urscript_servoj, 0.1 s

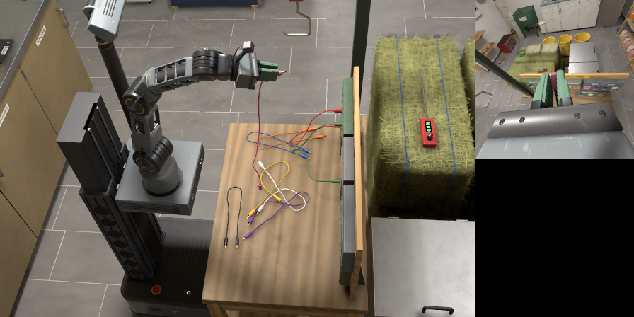R joints 18 1 56 -146 -59 -28, 522 -51 717, 92 22 -31, 22 -98 -3, 12. Torso joints 524. Base. Camera 699 -1162 1812, -17 59 -79, 98 14 -10
servoj([0.3078, 0.0154, 0.9723, -2.5395, -1.0374, -0.4892])
rq_move(223)
set_torso([0.524])
set_base([0.000, 0.000, 0.0000])

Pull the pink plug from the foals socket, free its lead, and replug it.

servoj([0.3086, 0.0331, 0.9294, -2.5449, -1.0574, -0.4741])
rq_move(255)
set_base([0.000, 0.000, -0.0001])
